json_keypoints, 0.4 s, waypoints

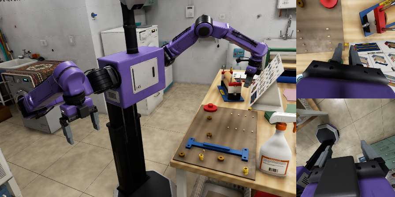R 259 -460 270, 0 0 -100, 0 -100 0, 94. L 486 491 176, -18 -1 -98, -4 100 0, 25. Base. Camera 864 -729 661, -64 64 -42, 73 68 -9
{"right": {"points": [259.3, -459.9, 389.9, 259.3, -402.9, 269.9, 259.3, -516.9, 270.0]}, "left": {"points": [507.3, 492.3, 294.0, 484.7, 513.5, 175.9, 486.7, 469.0, 176.0]}, "base": [0.0, 0.0, 0.000]}

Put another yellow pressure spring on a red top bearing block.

{"right": {"points": [259.1, -460.1, 389.8, 259.1, -403.2, 269.8, 259.1, -517.2, 269.9]}, "left": {"points": [543.5, 455.9, 261.0, 515.3, 496.6, 148.8, 494.1, 449.8, 148.9]}}
